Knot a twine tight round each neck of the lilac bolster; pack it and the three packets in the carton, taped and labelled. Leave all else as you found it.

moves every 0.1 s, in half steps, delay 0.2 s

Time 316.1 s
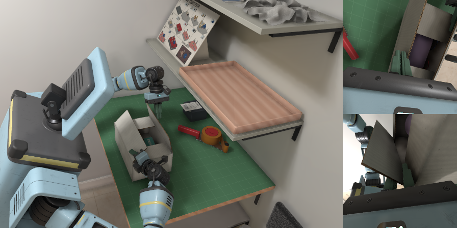C535 R474727492441520578532595500014e497730374 L501711538511594469412495452001e428693573

L456542480510504526500e496482501
L463542482507504525500e501486497
L475534486505502519500e506490493
L483522489502502512500e505496496
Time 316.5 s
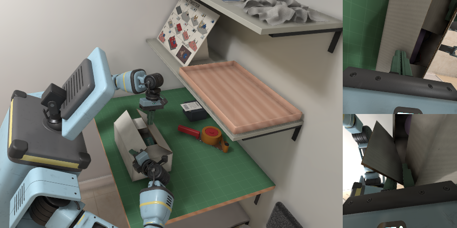C535 R474727492440520578532595500014e497730374 L491718533493597477413483453001e426688574

L491514493e502498499
L494508496
hold
hold
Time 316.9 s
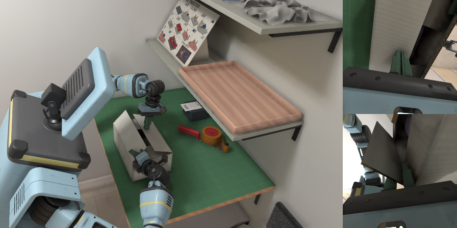C535 R474727492440520578532595500014e497730375 L488723532484597481415477453001e427686573

R504504500504500494521
R504504500509498484500
R504504499517496470500
R506510500523496457500
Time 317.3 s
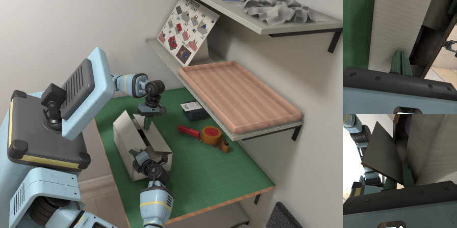C535 R473726492440520578534594502015e497730374 L488723531484597480415477453002e427686573

R508512499526494450500
R508510497529494445500
R506506498530494444500
R503502497530494444500
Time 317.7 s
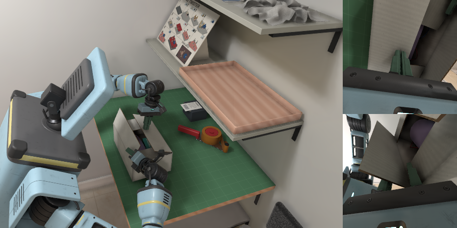C535 R472726492444525579559579517034e497730374 L487723531484597480415476453002e427686573

R503502497528494443500
R504498492525494446500
R512492470519496459500 L500502500500500500500
R526486443512498474500
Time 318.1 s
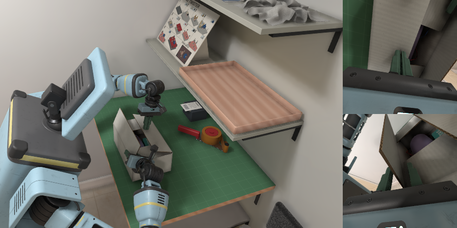C535 R472726492452529583584542534035e496731372 L487723531484597480415476453002e427686573

R533476422505498485500
R532466414498498488500
R513452420492498477500e495438434
R495440436488498468500e503426452
